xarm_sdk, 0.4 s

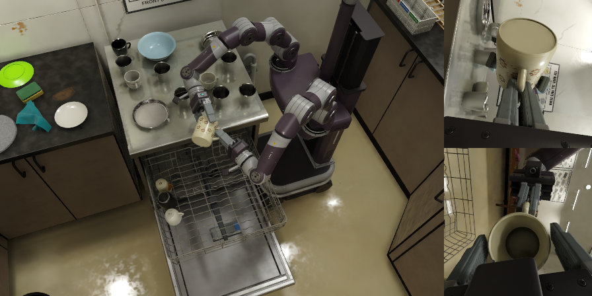R 533 147 982, -4 96 -28, -27 26 93, 94. L 502 199 979, 40 -91 10, -1 10 99, 10. Base. Camera 752 1006 2241, -16 -50 -85, -95 31 0
right.set_servo_cartesian([532.7, 146.6, 981.9, 107.0, 14.4, -173.3])
right.set_gripper_position(849)
left.set_servo_cartesian([502.2, 199.0, 978.6, 84.5, 2.1, 23.7])
left.set_gripper_position(87)
base.move(0.0, 0.0, 0.0)

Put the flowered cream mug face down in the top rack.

right.set_servo_cartesian([534.2, 113.5, 992.0, 107.5, 14.9, -173.7])
left.set_servo_cartesian([502.0, 198.9, 979.3, 84.2, 1.8, 23.7])
left.set_gripper_position(0)
